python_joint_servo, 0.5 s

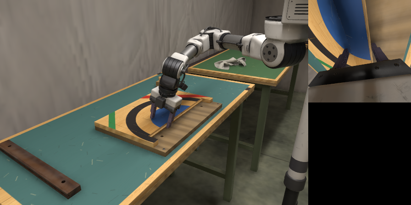R joints 31 90 -99 131 -110 86 11, 595 200 44, 26 0 -97, -97 0 -26, 68. Torso joints 690. Base. Camera 88 917 488, 55 -74 -39, -81 -59 -3
arm.servo_j([0.547, 1.573, -1.724, 2.286, -1.924, 1.503, 0.196])
arm.gripper.move(0.068)
torso.move(0.690)
base.move(0.000, 0.000, 0.000)

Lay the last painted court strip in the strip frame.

arm.servo_j([0.551, 1.576, -1.692, 2.301, -1.877, 1.524, 0.199])
torso.move(0.686)
